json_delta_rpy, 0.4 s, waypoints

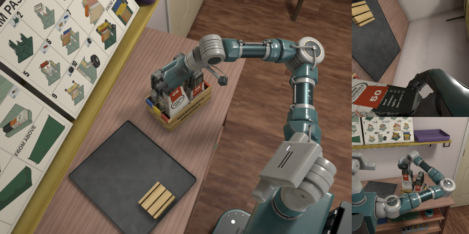R 540 -250 336, 54 -24 -81, 30 95 -7, 45, tips 15 16 124, 24 76 126, 7 75 125, -10 43 56, -22 41 51. Base. Camera 175 280 1317, 25 -38 -89, -87 -49 -4

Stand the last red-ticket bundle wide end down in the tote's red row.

{"arm": {"position": {"x": 0.4, "y": -3.3, "z": -11.7}, "rotation": {"roll": 1.9, "pitch": -1.2, "yaw": 0.0}, "grip": 0.31, "thumb": {"thumb_x": 0.7, "thumb_y": 12.9, "thumb_z": -1.3}, "index": {"index_x": -0.9, "index_y": -8.5, "index_z": -0.9}, "middle": {"middle_x": -0.2, "middle_y": -4.3, "middle_z": -0.9}, "ring": {"ring_x": -0.3, "ring_y": -0.6, "ring_z": 0.2}, "little": {"little_x": 0.4, "little_y": 0.0, "little_z": 0.0}}}
